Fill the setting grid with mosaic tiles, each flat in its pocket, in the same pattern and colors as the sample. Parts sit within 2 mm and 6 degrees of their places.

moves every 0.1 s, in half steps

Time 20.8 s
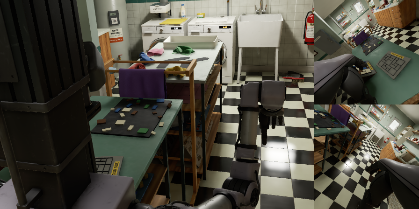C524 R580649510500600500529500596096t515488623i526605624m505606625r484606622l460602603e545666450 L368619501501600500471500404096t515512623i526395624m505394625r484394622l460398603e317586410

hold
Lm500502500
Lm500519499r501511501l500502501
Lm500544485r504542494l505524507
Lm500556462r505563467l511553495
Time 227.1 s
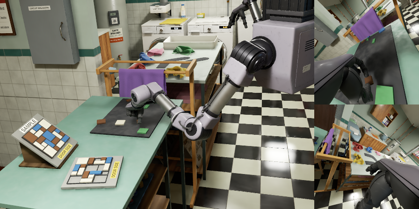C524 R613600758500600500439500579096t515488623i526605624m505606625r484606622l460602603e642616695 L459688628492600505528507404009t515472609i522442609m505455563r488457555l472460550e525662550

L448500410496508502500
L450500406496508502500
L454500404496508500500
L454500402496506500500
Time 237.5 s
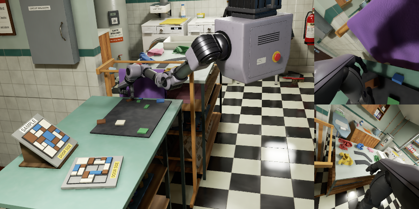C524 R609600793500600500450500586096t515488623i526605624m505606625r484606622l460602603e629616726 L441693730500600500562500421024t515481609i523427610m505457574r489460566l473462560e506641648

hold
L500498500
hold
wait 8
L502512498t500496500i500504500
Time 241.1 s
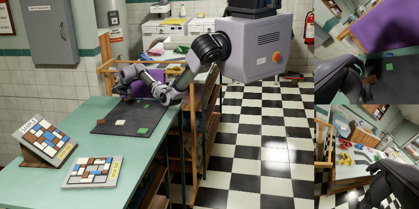C524 R609600793500600500450500586096t515488623i526605624m505606625r484606622l460602603e629616726 L441688707499600500537501407008t515472609i522442610m505456563r488459557l472461552e503656629

L498500404498538498500
L496500404500536498500m500499500r500499499l500499499
L496500402500536498500
L496500402500538498500
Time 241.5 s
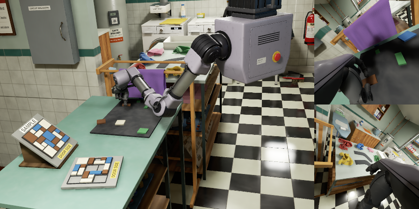C524 R609600793500600500450500586096t515488623i526605624m505606625r484606622l460602603e629616726 L440688687499600500511500401008t515472609i522442610m505455563r488458556l472460551e494660607

L496498404500538498500
L496500406498536498500
L496500406498536498500
L498500402500538496500
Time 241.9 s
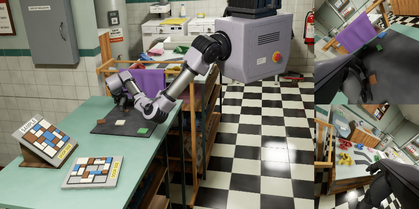C524 R609600793500600500450500586096t515488623i526605624m505606625r484606622l460602603e629616726 L440688667499600500484500401008t515472609i522442610m505455563r488458556l472460551e484655584

L496500402500538498500
L496500404500536498500
L496500404500536498500
L496500402500538498500
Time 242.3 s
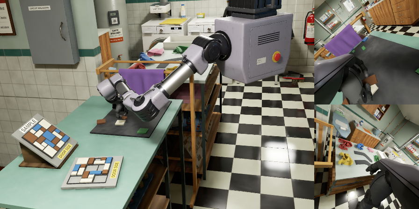C524 R609600793500600500450500586096t515488623i526605624m505606625r484606622l460602603e629616726 L439688646499600500458500409008t515472609i522442610m505455563r488458556l472460551e475639562

L494500404500538498500
L494500406498536498500
L497498426498528498500
L498498446500520498500
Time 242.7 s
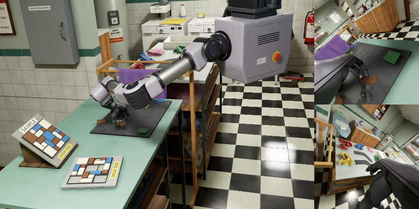C524 R609600793500600500450500586096t515488623i526605624m505606625r484606622l460602603e629616726 L438688629499600500438500422008t515472609i522442610m505455563r488458556l472460551e469621551

L497498472
hold
hold
hold
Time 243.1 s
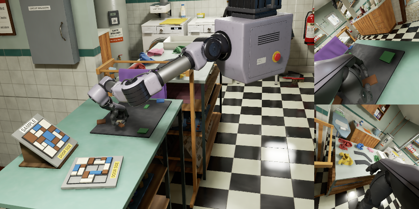C524 R609600793500600500450500586096t515488623i526605624m505606625r484606622l460602603e629616726 L438688626500600500436500423008t515472609i522442610m505455563r488458556l472460551e468617549

B497502505
B492509519
B485517535
B482522544
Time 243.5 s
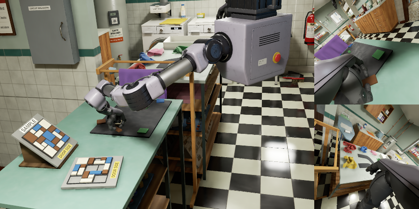C524 R598599789500600500445500584096t515488623i526605624m505606625r484606622l460602603e621616723 L436688614500600500440500420008t515472609i522442610m505455563r488458556l472460551e470617538

B483520540
B490512525
hold
hold
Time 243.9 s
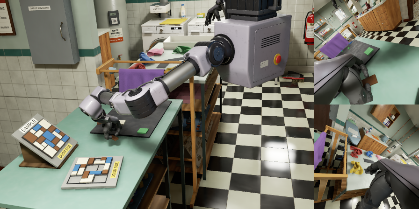C524 R580600781500600500439500579096t515488623i526605624m505606625r484606622l460602603e609616717 L433688593500600500447500415008t515472609i522442610m505455563r488458556l472460551e474617521

hold
hold
hold
hold
L497500480500510500500
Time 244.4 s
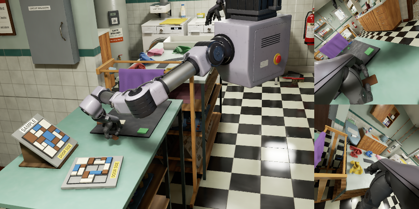C524 R581600781500600500439500579096t515488623i526605624m505606625r484606622l460602603e609616718 L433688594500600500447500415008t515472609i522442610m505455563r488458556l472460551e473617522

L494502460502520500500
L489500440502530502500
L489500428502536502500
L489500422502538500500
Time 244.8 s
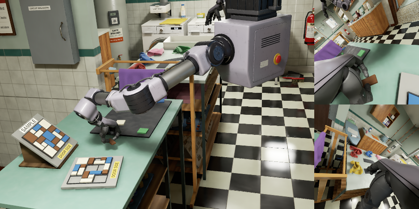C524 R581600781500600500439500579096t515488623i526605624m505606625r484606622l460602603e609616718 L431688582499600502431501428008t515472609i522442610m505455563r488458556l472460551e472612521

L491500424504538500500
L489498422504540500500
L489498422502540502500
L489502422500540502500
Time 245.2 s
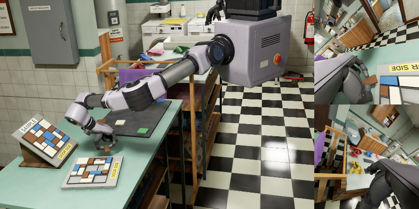C524 R581600781500600500439500579096t515488623i526605624m505606625r484606622l460602603e609616718 L429688566499600506413502451008t515472609i522442610m505455563r488458556l472460551e472610521

L489504420500540502500
L489510424502538500500
L489516426502536500500
L492518442500530500500
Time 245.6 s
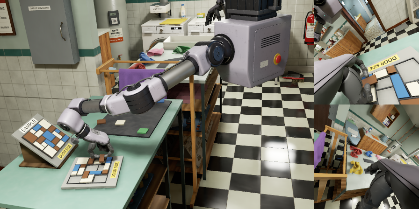C524 R581600781500600500439500579096t515488623i526605624m505606625r484606622l460602603e609616718 L426690550500600509403502477008t515472609i522442610m505455563r488458556l472460551e472614522

L494516458500522502500
L497514480498512502500
L500510492
L500508500t503492497r500499500
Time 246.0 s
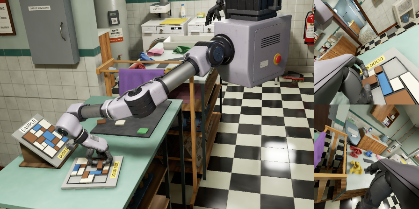C524 R581600781500600500439500579096t515488623i526605624m505606625r484606622l460602603e609616718 L426693544500600509401502488008t515472609i522442610m505455563r488458556l472460551e473617523

hold
hold
hold
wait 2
L498498502
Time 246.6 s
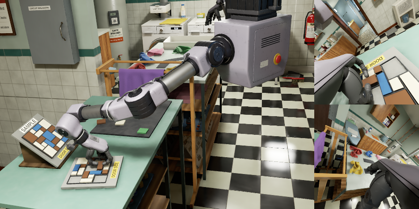C524 R581600781500600500439500579096t515488623i526605624m505606625r484606622l460602603e609616718 L426693544500600508401501487009t515472609i522442610m505455563r488457556l472460551e473618523

hold
hold
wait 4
L500506504
L500510506
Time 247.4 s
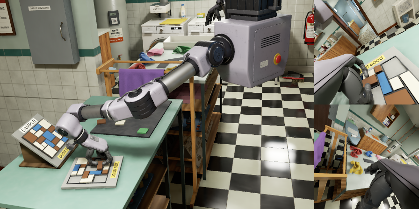C524 R581600781500600500439500579096t515488623i526605624m505606625r484606622l460602603e609616718 L425693545500600508401501487009t515472609i522442610m505455563r488457556l472460551e473619523

L502512506
L500510502498498500500
L500508496
L500504496500500500500
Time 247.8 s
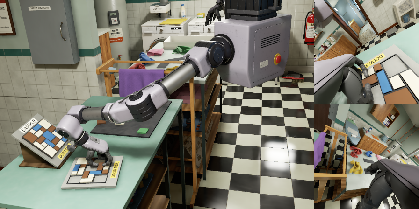C524 R581600781500600500439500579096t515488623i526605624m505606625r484606622l460602603e609616718 L425695545500600508401501487009t516472609i522442610m505455563r488457556l472460551e473621525

L500502496
hold
hold
Lt501494498i499506497
L500500498502500500500t501498499i500502499
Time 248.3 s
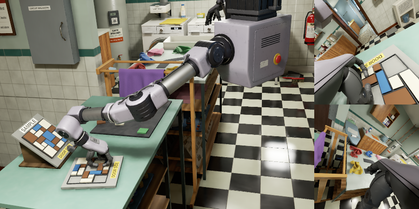C524 R581600781500600500439500579096t515488623i526605624m505606625r484606622l460602603e609616718 L425696545500600508401501487009t516472609i522442610m505455563r488457556l472460551e473621525

Lt500501500i500499500
hold
L500490500t500502500i500499500
L500480504498500500500t500502500i500498500
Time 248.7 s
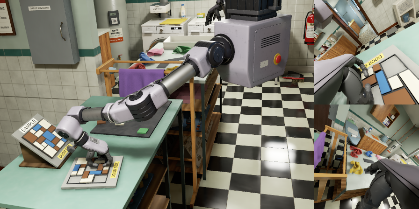C524 R581600781500600500439500579096t515488623i526605624m505606625r484606622l460602603e609616718 L426695545501600509401502487010t516473609i522441610m505455563r488457556l472460551e473620524

L503472524498496500500t500503500i501494500m500501504r500502504l500501503
L506474548500494500500t500505500i501491500m500500506r500503506l500501504
L509476572502490500500t500508501i501489500m500500506r500503507l500501504
L512482588502488500500t500507500i501491500m500500506r500501505l500501504
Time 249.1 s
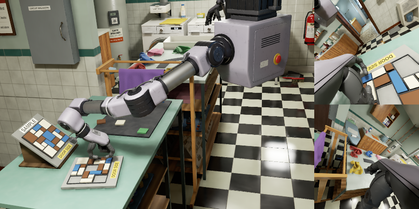C524 R581600781500600500439500579096t515488623i526605624m505606625r484606622l460602603e609616718 L426690552500600507401501484017t516477609i523434610m505455567r489459561l473461554e472616523

L512490594502488500500t500503499m500501505r500500504l500501504
L510498596502486500500t500499499m500501504l500501504
L510500598502486500500
L510500596502486500500r500500501
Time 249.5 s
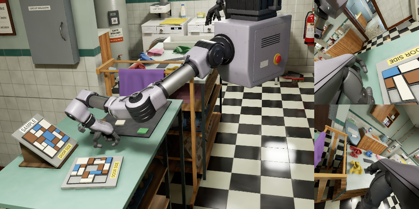C524 R581600781500600500439500579096t515488623i526605624m505606625r484606622l460602603e609616718 L429688575499600508404501473024t516481609i523427610m505456573r489460565l473462559e473625529

L512500592502488500500m500500501
L512500596502488500500
L510502594502486500500
L510502590502486500500
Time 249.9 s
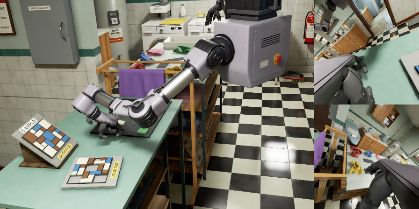C524 R581600781500600500439500579096t515488623i526605624m505606625r484606622l460602603e609616718 L431688595499600509407502464023t516480609i523427610m505456574r489460566l473462559e473636540

L509500572502490500500
L506498552500494500500
L501498526
L500500508
